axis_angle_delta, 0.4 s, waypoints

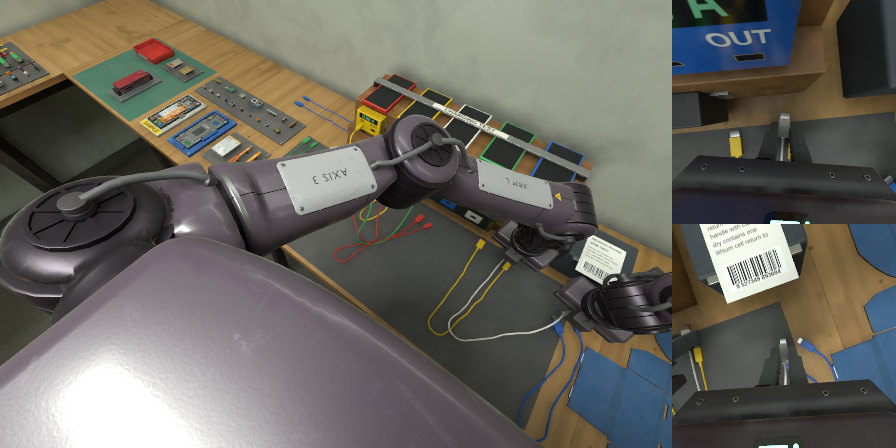R 540 -242 860, 33 -8 -94, -25 -97 0, 11. L 609 -99 835, 34 -6 -94, -18 -98 0, 14. Base. Camera 109 41 1470, 40 33 -85, 63 -78 0

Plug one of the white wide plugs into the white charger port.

right position: 0.0 0.2 2.4; gripper: 0.0
left position: -0.1 0.2 2.3; rotation: 0.21 0.15 0.97 0.5; gripper: 0.0
base: 0.0 0.0 0.0
